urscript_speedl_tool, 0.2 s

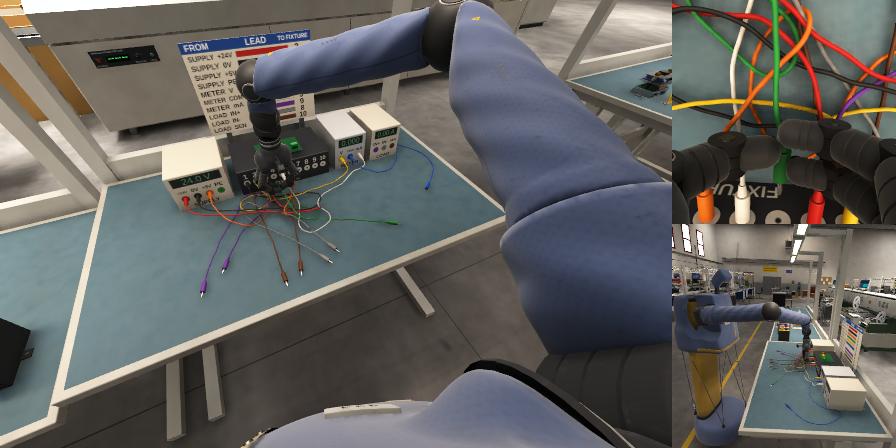R -195 588 687, -2 100 6, -91 0 -41, 0, tips 0 -14 159, 15 5 158, -15 13 161. Base. Head -15 48. Camera 639, 0 75 67, 100 0 0

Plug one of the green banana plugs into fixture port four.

speedl(in_tool([-0.018, -0.002, 0.003, 0.01, -0.02, -0.02]), a=5)
rq_move(255)
set_thumb([0.000, 0.000, 0.000])
set_index([0.000, 0.000, 0.000])
set_middle([0.000, 0.000, 0.000])
set_base([0.000, 0.000, 0.00])
set_head([0.00, 0.00])
